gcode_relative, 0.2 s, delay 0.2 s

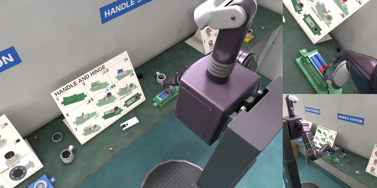R 379 -210 46, 6 -1 -100, 96 26 6, 0, tips 14 29 90, 15 47 91, 5 36 57, -8 35 50, -18 34 46. Base. Camera -137 437 1025, 47 -42 -78, -67 -75 0

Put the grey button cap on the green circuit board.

G91 G1 X-0.1 Y0.0 Z-1.4 A0.0 B0.3 C0.0 S0.0
